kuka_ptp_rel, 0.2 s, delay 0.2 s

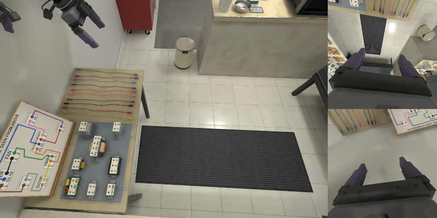R joints 123 13 -127 73 -76 14 -154, 650 -211 557, 31 -30 -90, 86 50 13, 94. L joints 136 -1 -131 92 -77 55 -83, 441 103 559, -22 30 -93, -88 -47 6, 94. Torso joints 706. Base. Camera 745 613 986, -36 -25 -90, -54 84 -1

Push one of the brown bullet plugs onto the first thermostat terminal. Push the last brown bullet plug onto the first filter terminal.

R: PTP_REL {A1 -0.03, A2 0.06, A3 0.07, A4 0.01, A5 -0.05, A6 -0.07, A7 -0.04}
L: PTP_REL {A1 -0.11, A2 0.00, A3 0.16, A4 -0.11, A5 -0.23, A6 -0.06, A7 -0.09}
SET_torso({t1 -17.9})
